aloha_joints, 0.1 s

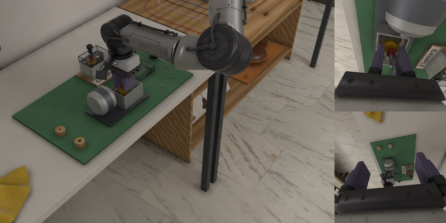R joints 85 9 -87 68 -96 91 -121, 609 1 370, 0 0 -100, 0 -100 0, 94. L joints 42 31 -96 117 38 -84 92, 269 80 85, 0 0 -100, 0 -100 0, 26. Torso joints 515. Camera 950 783 833, -58 -46 -67, -61 79 -1
[0.726, 0.542, -1.684, 2.049, 0.669, -1.462, 1.608, 0.28, 1.484, 0.155, -1.511, 1.183, -1.668, 1.581, -2.116, 1.00, 0.515]

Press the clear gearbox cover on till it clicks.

[0.726, 0.541, -1.683, 2.049, 0.670, -1.462, 1.608, 0.28, 1.484, 0.155, -1.511, 1.183, -1.668, 1.581, -2.116, 1.00, 0.515]
